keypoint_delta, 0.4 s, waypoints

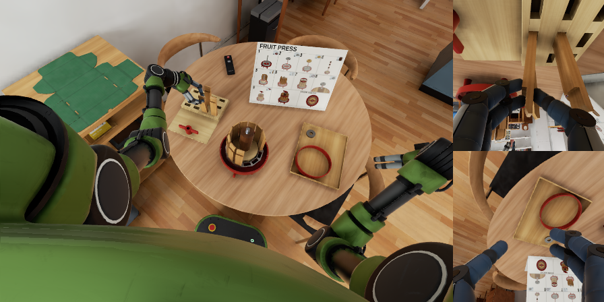R 553 619 250, -3 95 32, -100 0 -9, 55, tips 0 -36 145, 12 36 147, -12 35 147. L -123 754 633, 63 75 -19, 40 -10 91, 5, tips 0 11 144, 12 -14 147, -12 -9 145. Base. Camera 1619, 0 91 42, 100 0 0

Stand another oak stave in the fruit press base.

R500500500505500500496500500t500499500i500500500m500500500 L501462500496501496500500505t500479489i500523490m500515493 B500500500
